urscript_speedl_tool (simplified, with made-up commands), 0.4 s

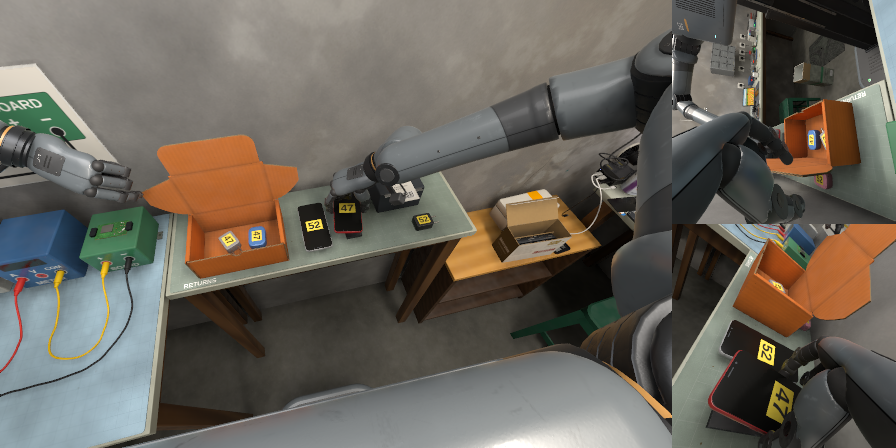R 27 565 444, 1 100 9, -99 0 11, 41, tips 16 6 124, 27 84 125, 6 45 64, -13 42 57. L -407 419 384, 33 78 53, -84 0 54, 21, tips 17 -20 123, 26 -72 125, 6 -44 75, -13 -40 67. Base. Head -12 55. Camera 620, 0 82 57, 100 0 0

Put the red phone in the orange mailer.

right: speedl(in_tool([0.065, 0.051, -0.064, 0.02, 0.01, 0.44]), a=5)
right: rq_move(186)
right: set_thumb([0.000, 0.000, 0.000])
right: set_index([0.000, 0.000, 0.000])
right: set_middle([0.000, 0.000, 0.000])
right: set_ring([0.000, 0.000, 0.000])
left: speedl(in_tool([0.000, 0.000, 0.000, 0.00, 0.00, 0.00]), a=5)
left: rq_move(200)
left: set_thumb([0.000, 0.000, 0.000])
left: set_index([0.000, 0.000, 0.000])
left: set_middle([0.000, 0.000, 0.000])
left: set_ring([0.000, 0.000, 0.000])
set_base([0.000, 0.000, 0.000])
set_head([0.00, 0.00])
